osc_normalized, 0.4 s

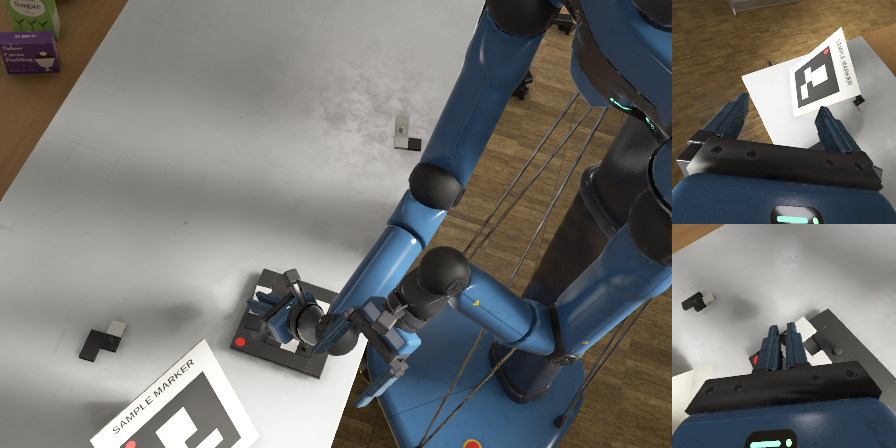R 550 -108 80, 37 -72 -59, -90 -43 -3, 12. L 514 164 332, 74 20 -64, 26 -97 0, 94. Base. Camera 823 633 1662, -25 -46 -85, -93 37 8

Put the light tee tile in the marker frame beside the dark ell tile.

[-0.067, 0.053, -0.147, 0.067, 0.076, -0.147, 0.99, 0.000, 0.000, 0.000, 0.000, 0.000, 0.000, -1.00, 0.000, 0.000, 0.000]
